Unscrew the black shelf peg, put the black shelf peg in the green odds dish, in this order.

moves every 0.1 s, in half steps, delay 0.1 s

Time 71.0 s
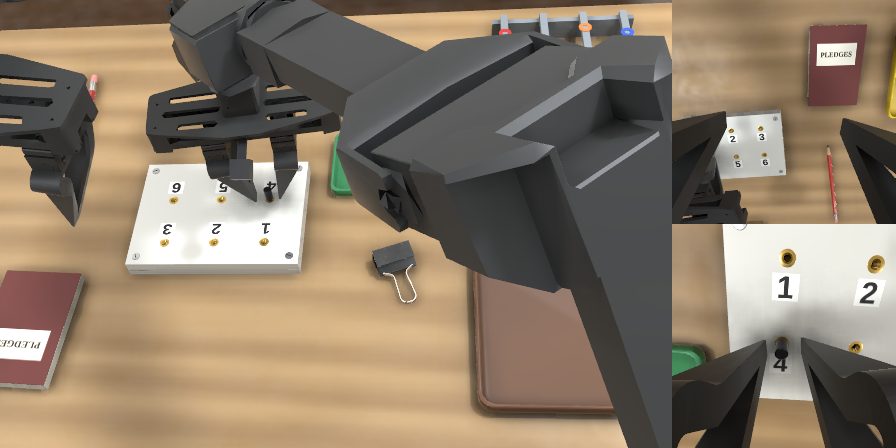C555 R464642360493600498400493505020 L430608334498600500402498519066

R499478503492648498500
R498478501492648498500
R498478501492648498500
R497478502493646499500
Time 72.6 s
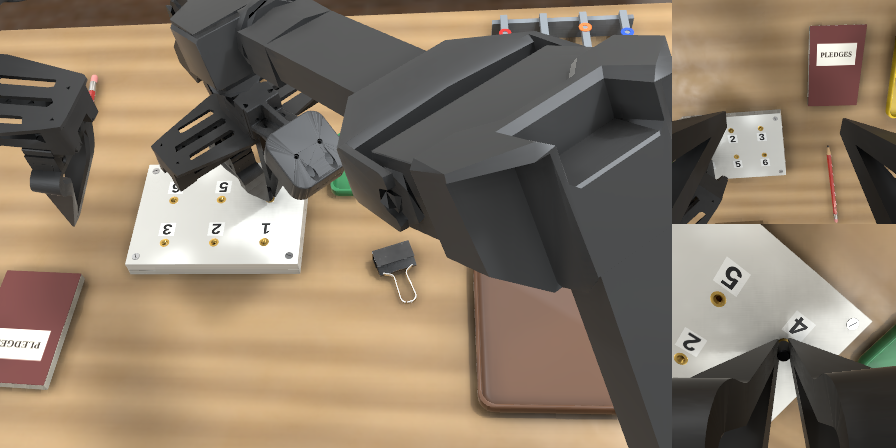C555 R465642358494600495579508561006 L430608334498600500402498519066

R495478507512416505500
R496478509515380506500
R494478510515362506500
R494478510517354506500
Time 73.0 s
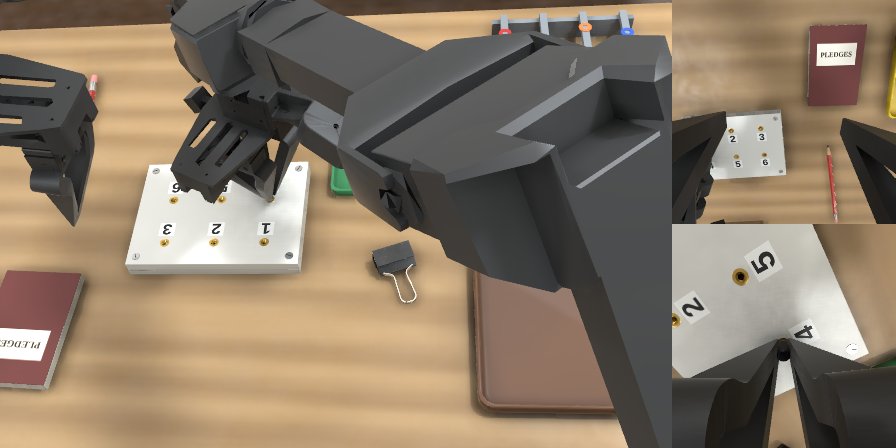C555 R465642359494600496531506595006 L430608334498600500402498519066

R493478511517352506500
R493478511517350506500
R492478509517350506500
R492478509517350506500
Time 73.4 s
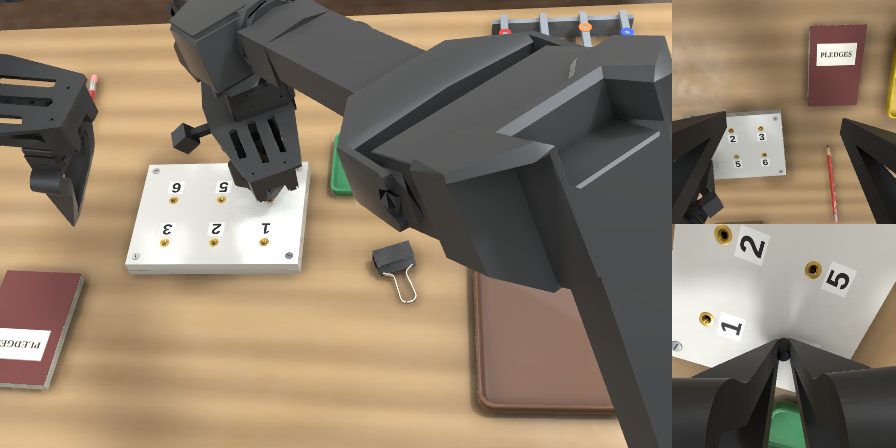C555 R465642359494600497456500590006 L430608334498600500402498519066

R492476509517350506500
R489476509517350506500
R488476507517350506500
R490476506516350507500
